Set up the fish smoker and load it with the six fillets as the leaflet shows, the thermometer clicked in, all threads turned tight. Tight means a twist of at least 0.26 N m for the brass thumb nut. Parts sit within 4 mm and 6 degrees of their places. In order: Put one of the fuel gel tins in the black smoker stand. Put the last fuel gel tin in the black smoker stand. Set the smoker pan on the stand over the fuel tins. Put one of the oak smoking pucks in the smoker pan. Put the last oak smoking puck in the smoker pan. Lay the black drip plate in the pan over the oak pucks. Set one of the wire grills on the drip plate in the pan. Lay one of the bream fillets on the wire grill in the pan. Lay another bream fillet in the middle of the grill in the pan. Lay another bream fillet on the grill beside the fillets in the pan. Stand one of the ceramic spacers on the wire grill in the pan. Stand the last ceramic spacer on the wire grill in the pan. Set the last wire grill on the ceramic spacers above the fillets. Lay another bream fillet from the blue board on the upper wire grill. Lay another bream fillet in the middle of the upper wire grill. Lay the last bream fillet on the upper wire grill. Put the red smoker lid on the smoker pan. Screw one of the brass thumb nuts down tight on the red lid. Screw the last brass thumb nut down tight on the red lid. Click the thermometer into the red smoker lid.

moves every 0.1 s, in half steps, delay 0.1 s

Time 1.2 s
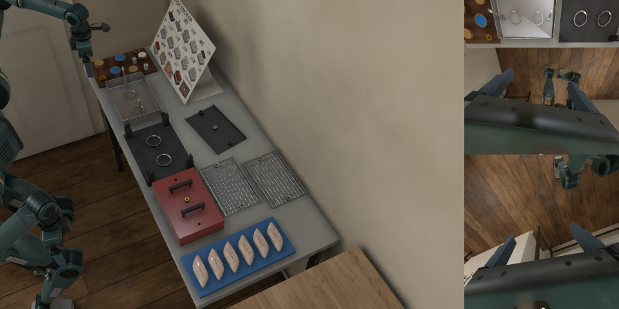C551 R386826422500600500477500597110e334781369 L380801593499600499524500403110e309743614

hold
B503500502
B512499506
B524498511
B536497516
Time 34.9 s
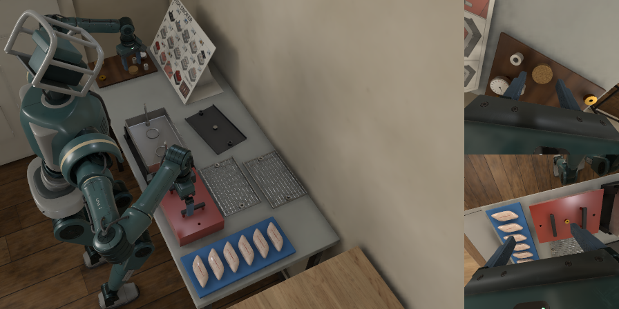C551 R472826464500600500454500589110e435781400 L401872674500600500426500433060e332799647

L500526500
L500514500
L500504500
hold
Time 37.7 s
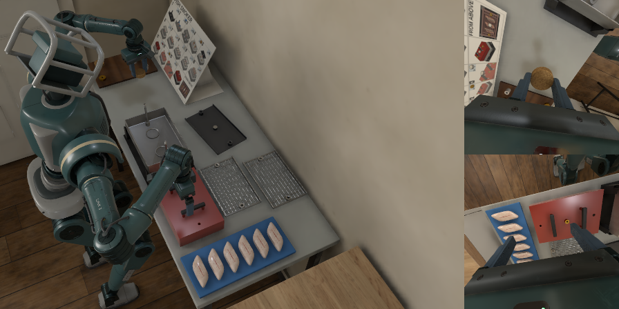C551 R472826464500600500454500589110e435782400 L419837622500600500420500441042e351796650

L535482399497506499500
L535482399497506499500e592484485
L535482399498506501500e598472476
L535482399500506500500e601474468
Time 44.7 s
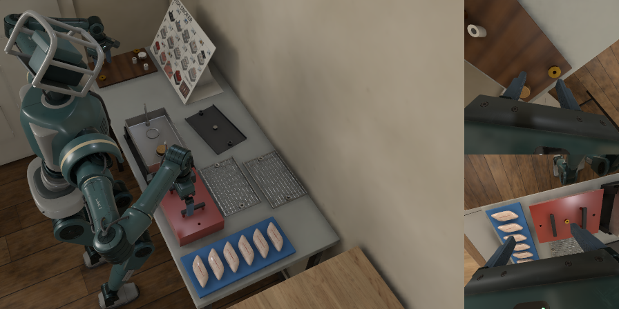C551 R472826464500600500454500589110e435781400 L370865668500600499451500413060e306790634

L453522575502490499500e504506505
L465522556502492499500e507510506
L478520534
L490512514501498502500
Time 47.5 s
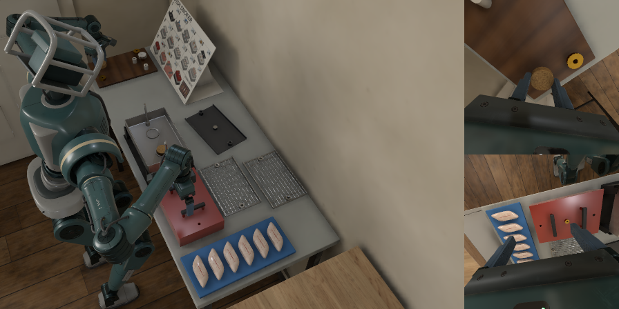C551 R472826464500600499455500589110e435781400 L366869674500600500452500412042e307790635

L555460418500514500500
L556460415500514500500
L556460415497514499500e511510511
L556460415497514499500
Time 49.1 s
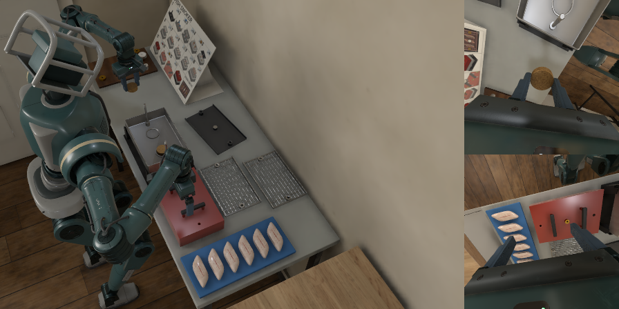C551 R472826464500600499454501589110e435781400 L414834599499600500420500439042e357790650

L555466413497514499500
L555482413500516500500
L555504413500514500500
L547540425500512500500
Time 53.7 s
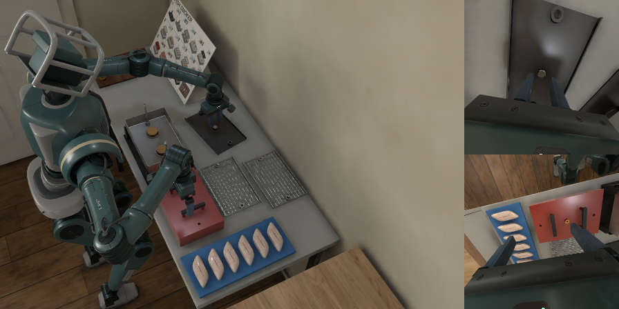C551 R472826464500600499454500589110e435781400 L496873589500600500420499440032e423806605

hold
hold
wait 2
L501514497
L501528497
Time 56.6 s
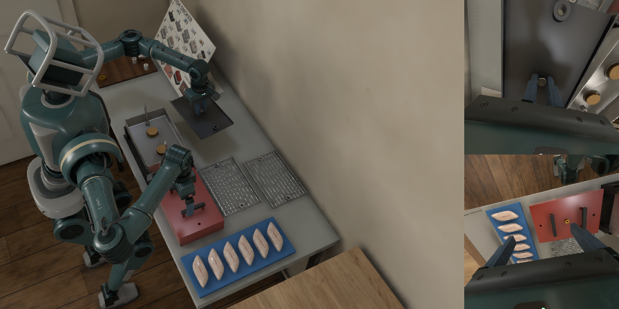C551 R472826464500600500454500589110e435781400 L480845580501600500417501445017e416792620

L415446451500506500500
L413450449499508503500
L413454449499508503500
L412458448498508501500
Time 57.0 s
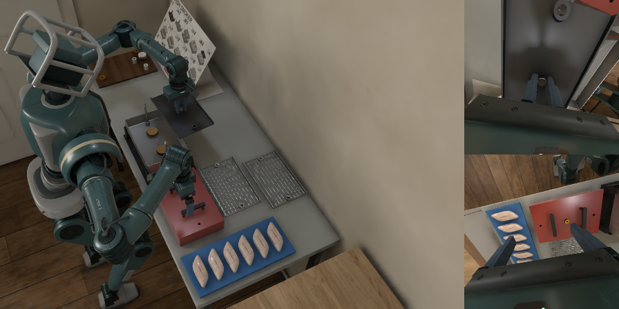C551 R472826464500600500454500589110e435781400 L461834569501600500414501449017e411787625

L413468449498508501500e494478502
L420484453499506503500e499482498
L447508466499504503500
L475524484
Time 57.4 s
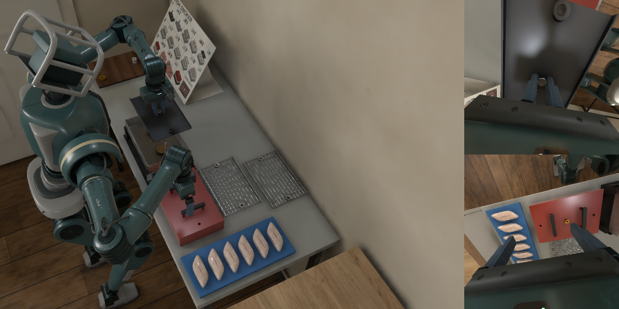C551 R472826464500600500454500589110e435781400 L442827559500600500411500453017e409783626

L492520495
L497506499500500500500
hold
hold
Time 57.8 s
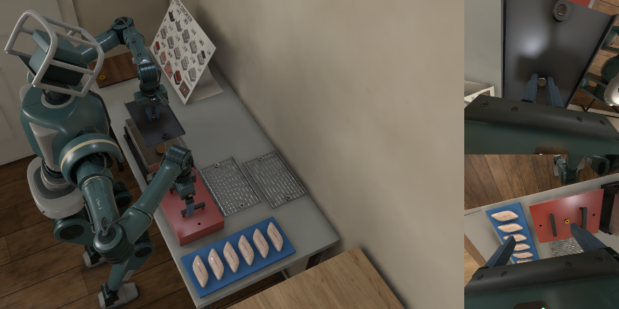C551 R472826464500600499454500589110e435781400 L439831557500600500411500454017e410784626

L502510499
L502520499
L502526499
L500526500
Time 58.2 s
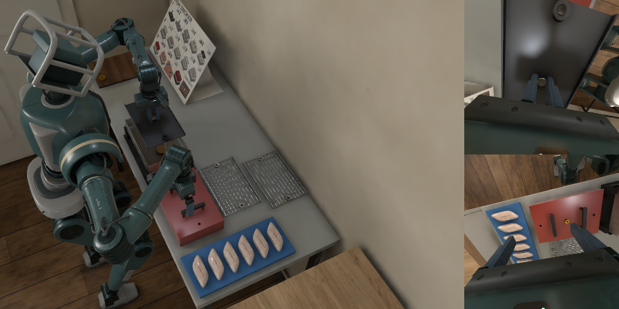C551 R472826464500600500454500589110e435781400 L439833557500600500411500454017e410786626

L500526500
L500524500
L500514500
hold
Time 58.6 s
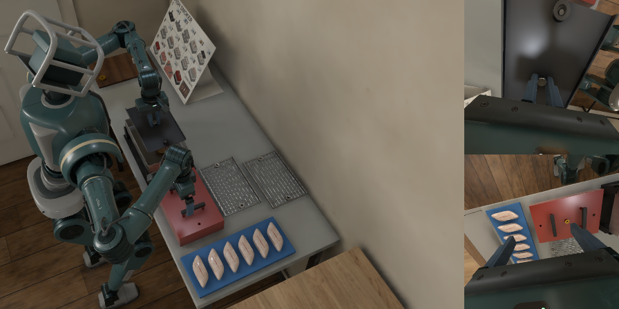C551 R472826464500600500454500589110e435781400 L439839557500600500411500454017e410789626

hold
L500522500
L500550500
L500568500
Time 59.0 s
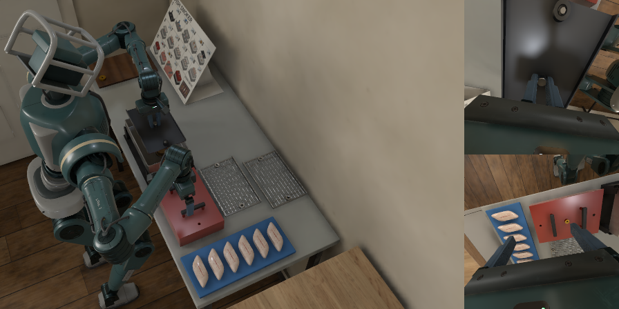C551 R472826464500600500454500589110e435781400 L439842557500600499411500454017e410791627

L500572500
L500562500
L500544500
L500524500
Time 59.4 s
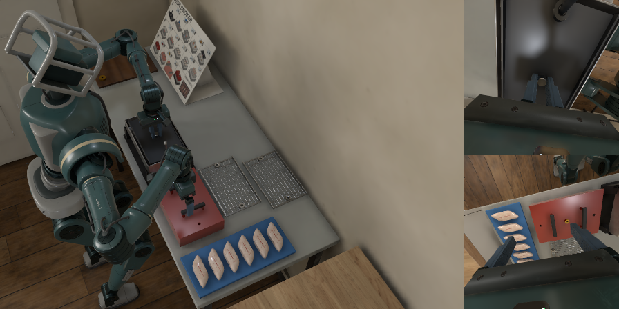C551 R472826464500600500454500589110e435781400 L439857557500600499411499454017e410799626

L500510500502500499513
hold
hold
hold
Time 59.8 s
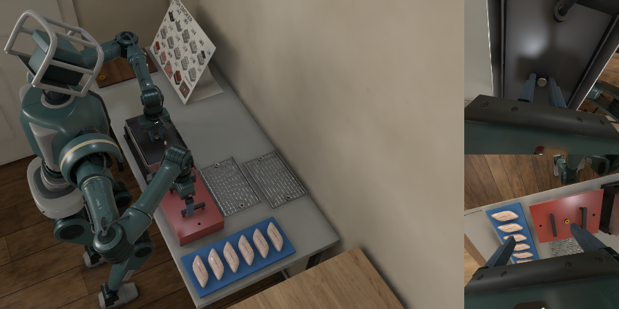C551 R472826464500600500454500589110e435781400 L439860557500600500411500454029e410801626

hold
hold
L498474501e501480502
R501500502500502500460 L498444501e501462504
R502504510500508500460e515510505 L498418507
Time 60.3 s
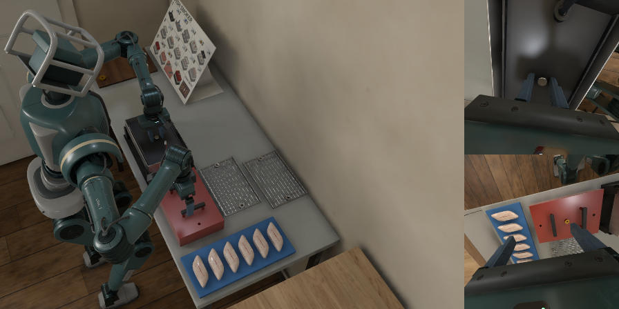C551 R472826464500600500454500589110e435781400 L439858557500600500411500454030e410799626

R506508521500516500460 L496404517498500501500
R510512533498526501460 L492406541
R513516540498534501460 L487426569500500500506
R512518544498536501460 L482452590
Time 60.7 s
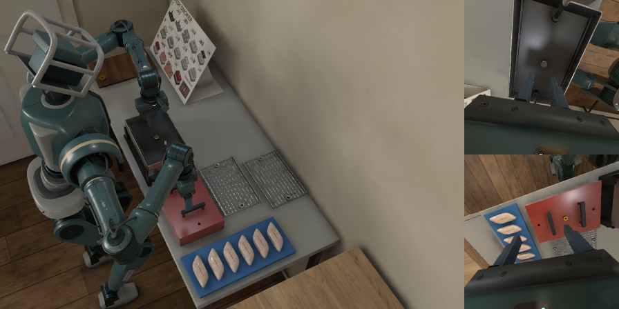C551 R474827468500600499466501594081e442786402 L438839561500600500411500454030e406789630

R512518544498536501460 L478478602
R512518544498536501460 L479498608
R512518544498536501460e548542544 L479512608
R512516544500536500500e541526542 L478520606
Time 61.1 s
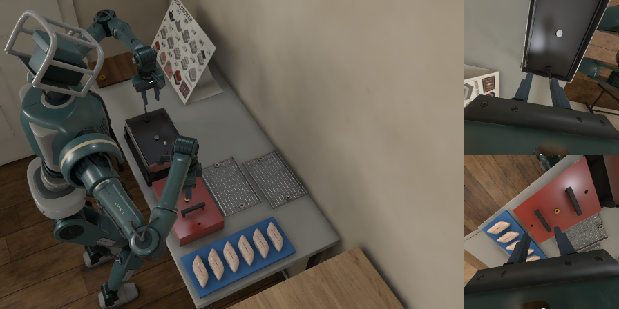C551 R476831478499600498492502600045e456800411 L434832583500600499411500454036e388788642

R514516544500536500500e536518540 L477526605
R514518544498536501500e534516541 L480528606
R512518544498536501500e533510541 L480528606503500501500
R512518544498536501500e530504536 L478530606
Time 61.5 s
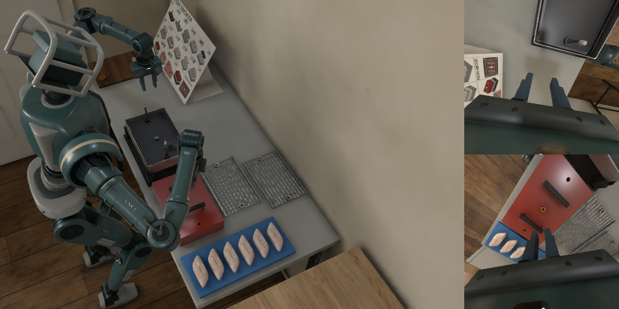C551 R479835488498600497520504598014e464805421 L429837606500600499411500454036e367791649

R512518544500536500500e527498533 L479528604
R514518544500536500500e525498533 L479528604
R514518544498536501500e525500538 L479528604
R512520544498536501500e524500540 L479528604
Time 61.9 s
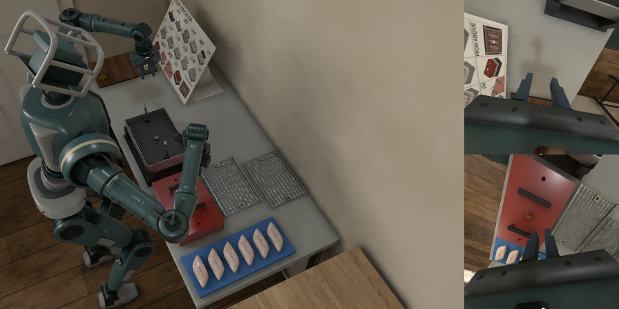C551 R482839497496600497546505588014e470806429 L425844629500600500411500454036e352794651

R512522544498536501500e522496535 L477528605
R512526544500534500500e520494535 L478528602
R514528544499536498500e517504534 L478530602
R514532544498536501500 L480536601
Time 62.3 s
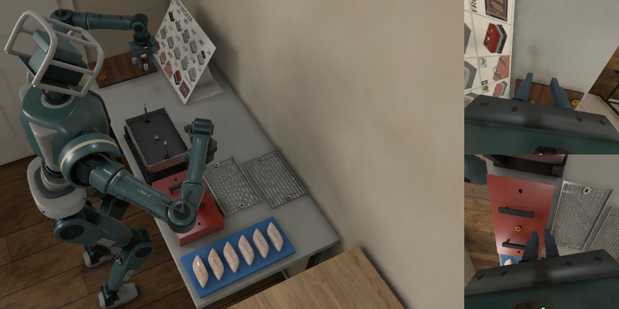C551 R485844507495600496569506573014e475805437 L420850652500600500411500454036e345795650

R512540543498536501500 L479542598
R510552539500532500500 L482552584
R510562533500526500500 L487560567
R505556519500516500500 L494556541
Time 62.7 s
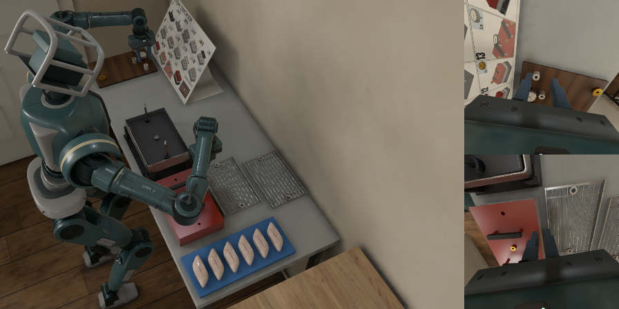C551 R488853517494600496585507552014e478810446 L416860673500600499411500454036e344797650

R501542508 L499544515
R500522500 L501524502
hold
hold
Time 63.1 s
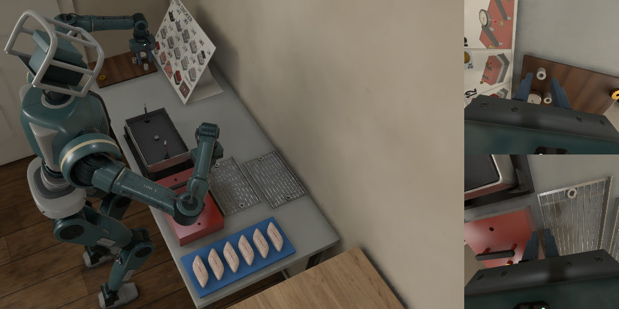C551 R489863519494600497589507545014e478814448 L415869679500600500411500454036e347800650

hold
hold
R506518498500502500500
R509540495
R505554496
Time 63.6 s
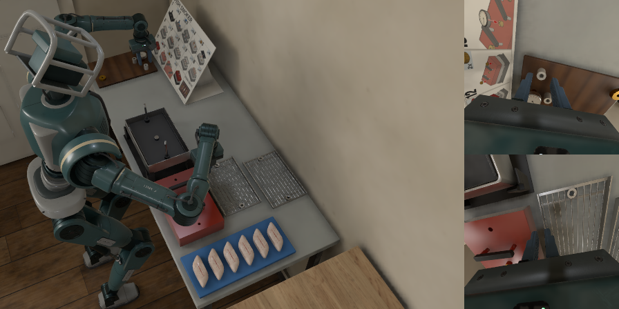C551 R489864519494600497589507545014e478814448 L415869679500600500411500454036e346800650

R501558497
R500550500
R500538500
R498520501
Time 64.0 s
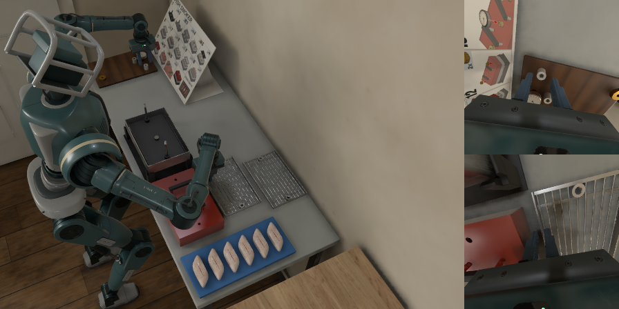C551 R490876518494600497589507545014e476818448 L415869679500600500411500454036e346800650

hold
R500500500
R502500499500500500487
hold
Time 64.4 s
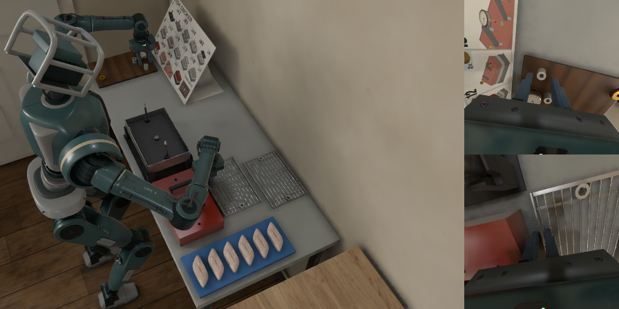C551 R490879518494600497589507545014e476819448 L415869679500600500411500454036e346800650

hold
hold
hold
hold
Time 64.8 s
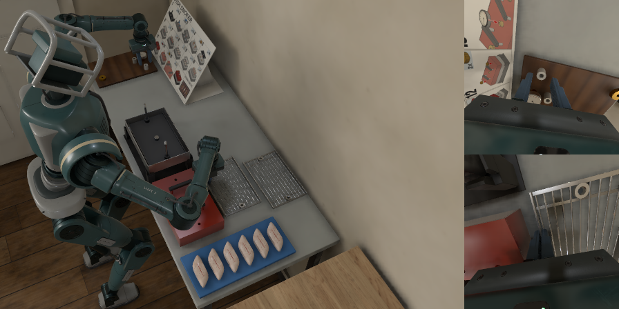C551 R490878518494600497589507545003e476819448 L415869679500600500411500454036e346800650

R498474501
R498444501
R501416502
R499396503
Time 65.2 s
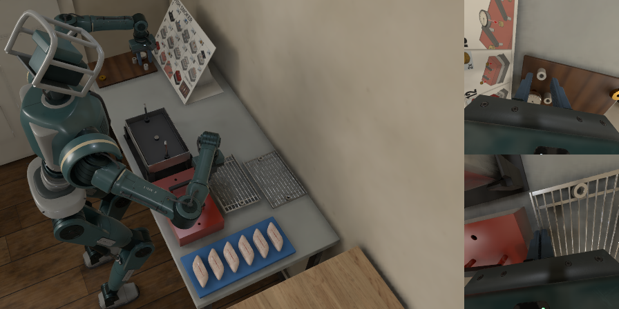C551 R490870518493600497589508545002e476817447 L415869679500600500411500454036e346800650

R488390507
R473396514499500498500e516456513
R455406528501500497500e518442521
R439416536e519432529
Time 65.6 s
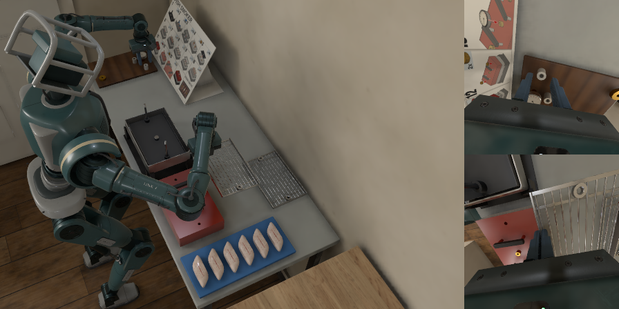C551 R486847521494600497589506544002e479808449 L415869679500600500411500454036e346800650

R426432543501500497500e517436541
R419446545e514446550
R413460547501500497500e512464562
R408468551e510472571 Le500506500
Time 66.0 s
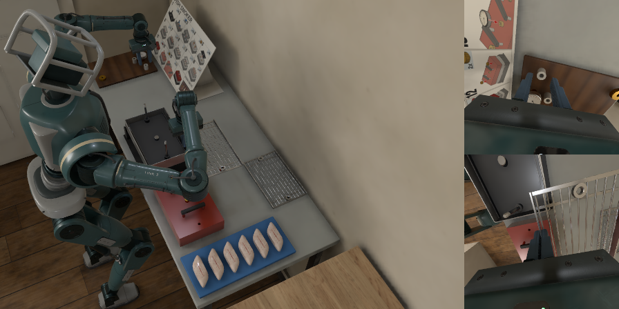C551 R469833530496600498590504544002e483795458 L415869679500600500411500454036e347799650

R405474555502498499500e504458580 Le503496501
R405478555503498497500e499454584
R406480552
R406482552
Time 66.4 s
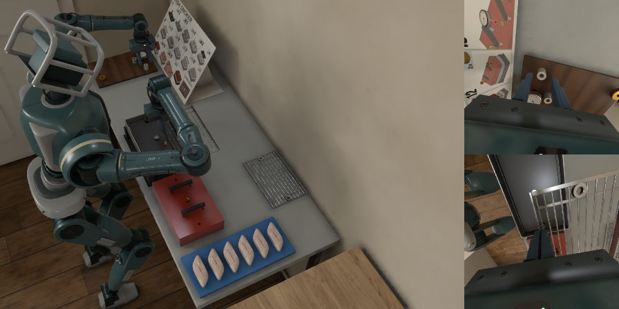C551 R448828542498600499589502545002e484787475 L415869679500600500411500454036e347799650

R410486551504500499500
R417490546503500497500
R438498534
R461506521
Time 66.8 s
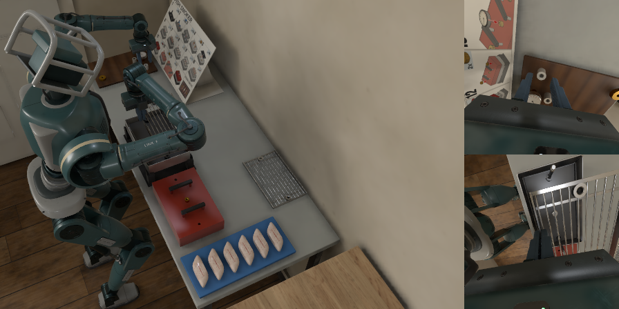C551 R429825552500600500589500545002e480782496 L415869679500600500411500454036e347799650

R485506510
R497502503
hold
hold
R486506509501500497500
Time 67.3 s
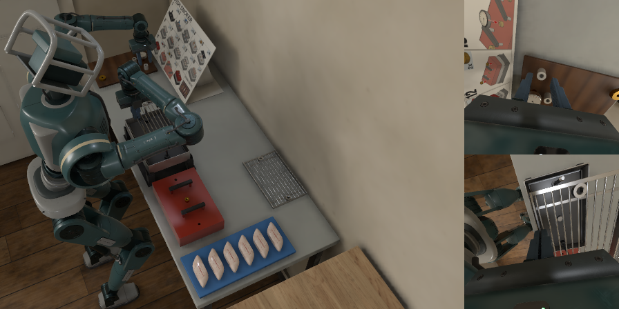C551 R426826554500600500589500545002e478781501 L415869679500600500411500454036e347799650

R474516516500500496500
R471524519500500494500
R476528515
R488526509
